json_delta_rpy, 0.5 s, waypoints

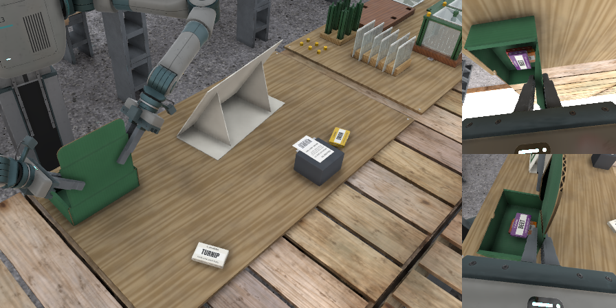R 637 -87 144, -11 70 -70, 99 15 0, 8. L 615 52 151, 10 -70 -71, 99 14 0, 19. Base. Camera 1588 -305 1083, -57 46 -68, 61 79 2

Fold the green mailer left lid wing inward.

{"right": {"position": {"x": 0.7, "y": 1.3, "z": -2.1}, "rotation": {"roll": -0.2, "pitch": -0.1, "yaw": -0.2}, "grip": 0.04}, "left": {"position": {"x": 1.8, "y": -30.4, "z": 103.4}, "rotation": {"roll": 0.0, "pitch": 0.0, "yaw": 0.3}, "grip": 0.19}, "base": {"forward": -0.1, "left": 0.2, "turn_left": 0.0}}
